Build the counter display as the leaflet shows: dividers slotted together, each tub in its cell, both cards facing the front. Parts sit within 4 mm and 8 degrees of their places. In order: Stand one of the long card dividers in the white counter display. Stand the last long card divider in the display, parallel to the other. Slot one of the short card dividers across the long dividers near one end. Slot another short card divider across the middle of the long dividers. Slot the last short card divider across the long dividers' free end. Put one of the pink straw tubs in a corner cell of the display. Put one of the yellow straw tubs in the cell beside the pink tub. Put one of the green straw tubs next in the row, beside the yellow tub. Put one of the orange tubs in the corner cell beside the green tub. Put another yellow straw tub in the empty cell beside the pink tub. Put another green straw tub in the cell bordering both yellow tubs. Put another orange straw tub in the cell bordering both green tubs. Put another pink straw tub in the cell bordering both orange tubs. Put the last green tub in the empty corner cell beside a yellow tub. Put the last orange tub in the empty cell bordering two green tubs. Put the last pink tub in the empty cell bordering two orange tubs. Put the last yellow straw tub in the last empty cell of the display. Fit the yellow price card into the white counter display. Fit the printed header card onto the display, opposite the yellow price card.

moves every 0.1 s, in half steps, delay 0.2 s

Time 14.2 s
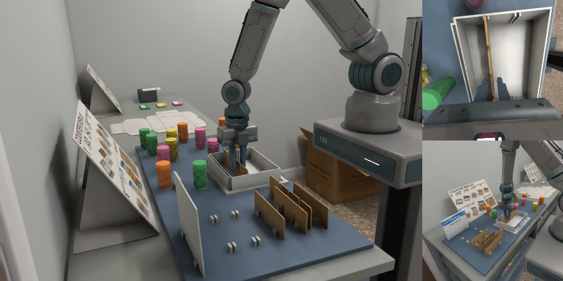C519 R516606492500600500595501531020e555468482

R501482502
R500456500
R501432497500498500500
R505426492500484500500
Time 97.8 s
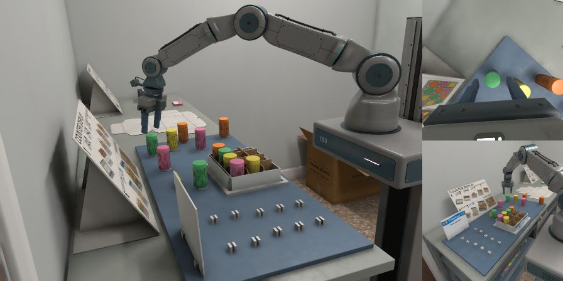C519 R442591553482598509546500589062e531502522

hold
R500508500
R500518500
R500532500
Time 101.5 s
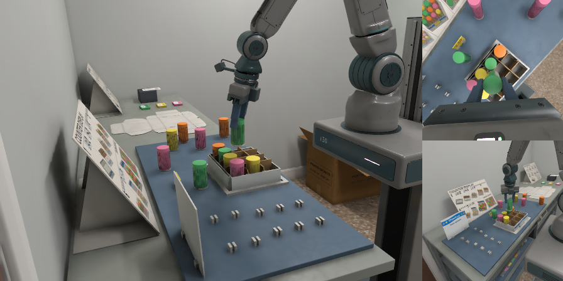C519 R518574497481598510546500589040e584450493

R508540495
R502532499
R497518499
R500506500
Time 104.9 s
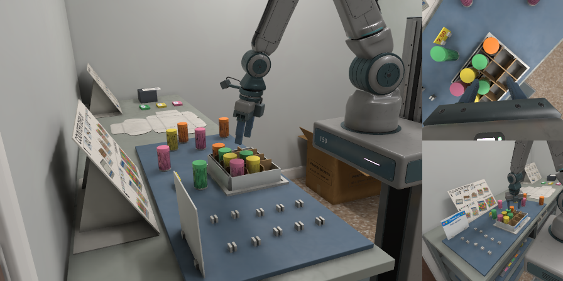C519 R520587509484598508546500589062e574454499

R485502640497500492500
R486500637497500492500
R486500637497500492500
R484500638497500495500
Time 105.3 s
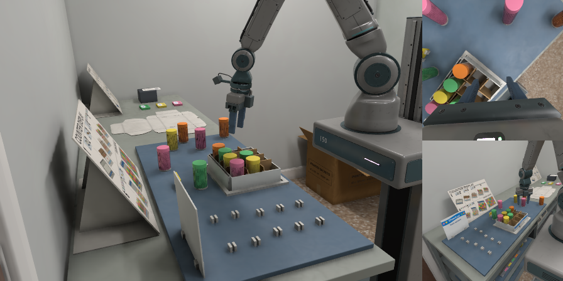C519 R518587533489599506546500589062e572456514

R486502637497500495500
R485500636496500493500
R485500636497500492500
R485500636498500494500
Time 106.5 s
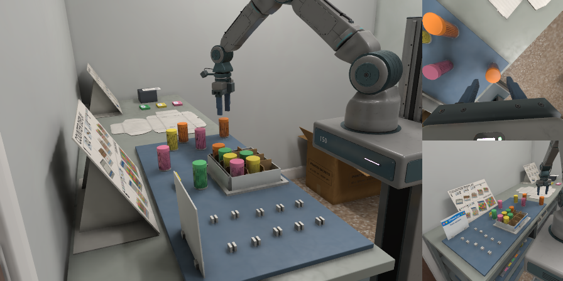C519 R511589596500600500546500589062e565478551

hold
R502502499
hold
hold
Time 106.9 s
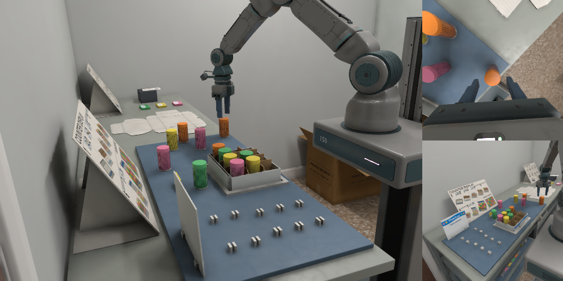C519 R511592597500600500546500589062e564479551

hold
R497508499
R497518499
R498532501
R500538500
R500530500
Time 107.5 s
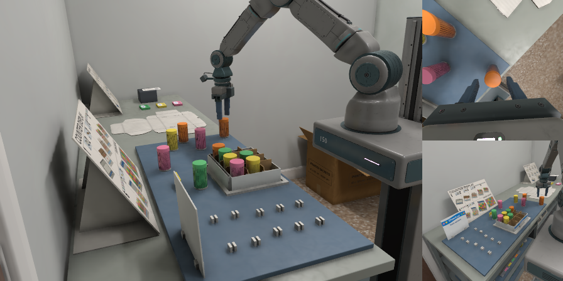C519 R510594597500600500546500589062e563480552

R499518498
hold
hold
hold
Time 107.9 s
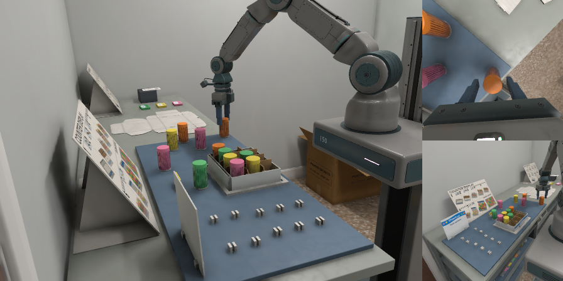C519 R510599597500600500546500589062e561483553

R500500500500500500476
hold
hold
hold
R500498500
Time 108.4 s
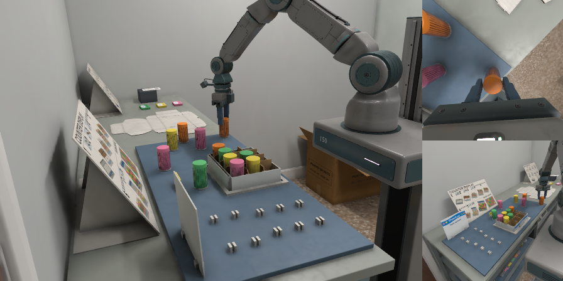C519 R510599597500600500546500589040e561483553

R500490500
R502476499
R502448492
R501420480e529454474
R504406450
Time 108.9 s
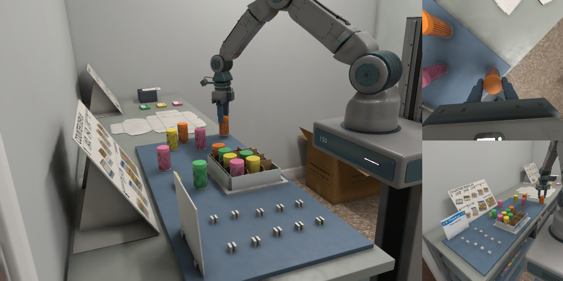C519 R510597597500600500546500589040e562482553

R507412419
R510438386
R509466370
R512490364
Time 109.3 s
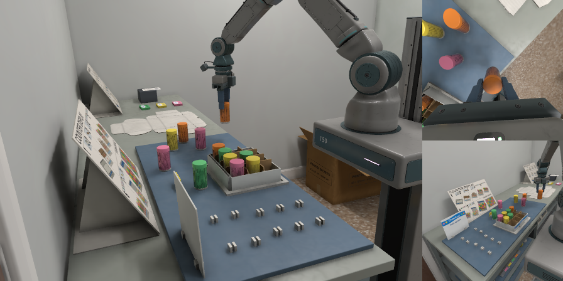C519 R511579585499600500546500589040e568471544

R511498365
R512500364
R512498364
R512498364
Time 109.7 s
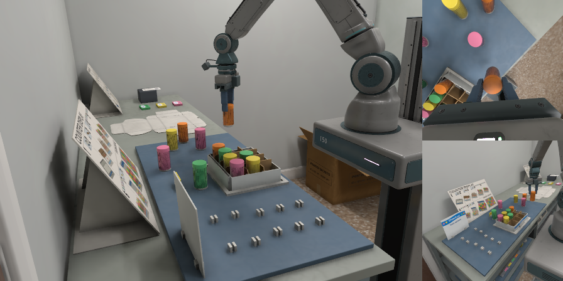C519 R514577558499600500546500589040e572461530

R511498365
R512500366
R512500371
R510500386
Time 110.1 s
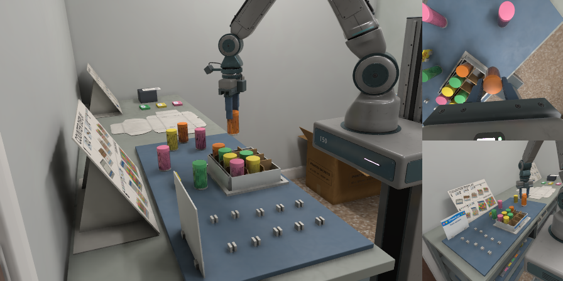C519 R516577528499600500546500589040e576454514

R508500405e503494472
R506508435
R503516460
R501524483
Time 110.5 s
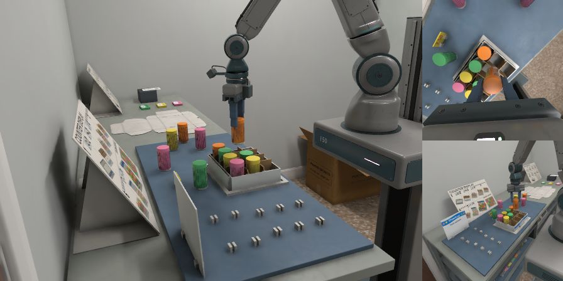C519 R518577508499600500546500589040e577453507

R500524493
R500520500
R500512500
hold
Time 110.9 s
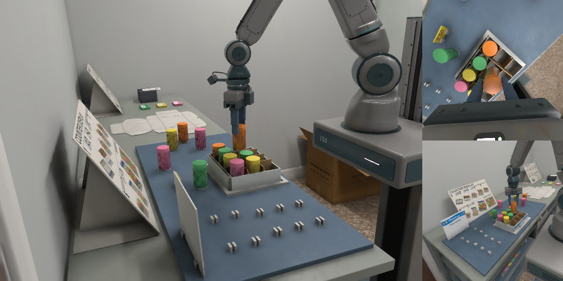C519 R518581506500600500546500589040e574454506

hold
hold
R501504502
R501510502499498498500
R501526502
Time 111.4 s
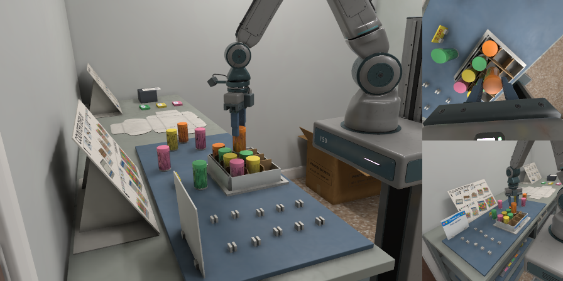C519 R518582506500600500546500589040e573455507

R500542500
R500554500
R499556498
R500548500
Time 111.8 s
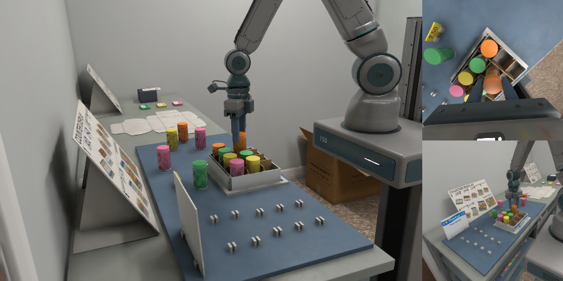C519 R518589506500600500545500589040e569457507

R500538500
R500524500
R502512499
hold
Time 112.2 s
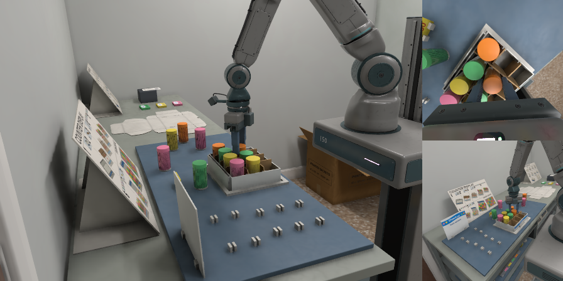C519 R518598506500600500545500589040e561462508

R500502500
hold
hold
R500500500
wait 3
R500500500500500500522
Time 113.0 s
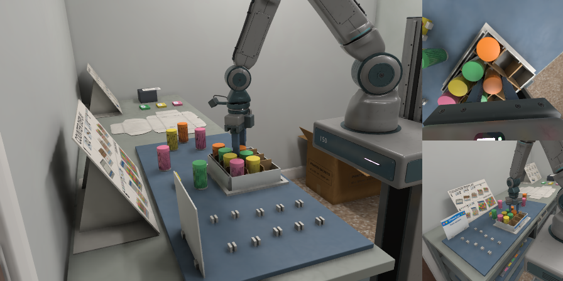C519 R518599506500600500545500589040e560462508

hold
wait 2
R500496500
R500486500
R498472501
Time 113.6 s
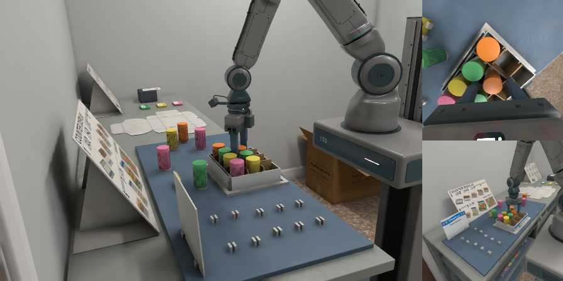C519 R518599506500600500545500589062e560462508

R498450504
R490444518
R477458546
R459480576
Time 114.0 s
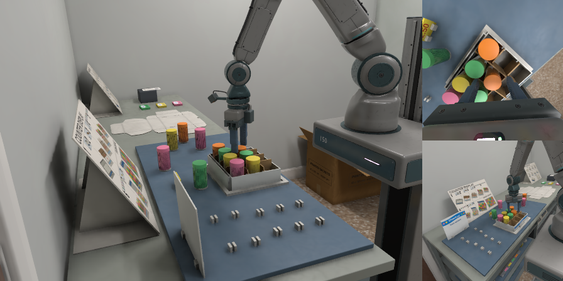C519 R518593506500600500545500589062e564460508

R443496603
R435500618
R432500624
R432500624501502502500
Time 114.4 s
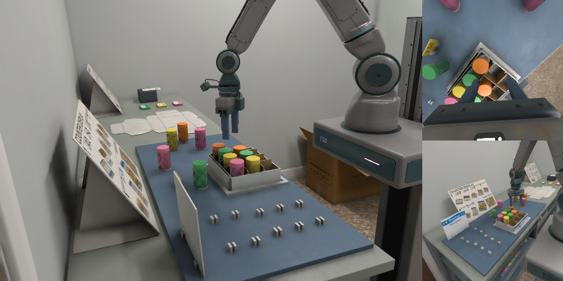C519 R511588519500600500545500589062e565460514

R432500624
R435500618
R442500606e473550558
R454504584
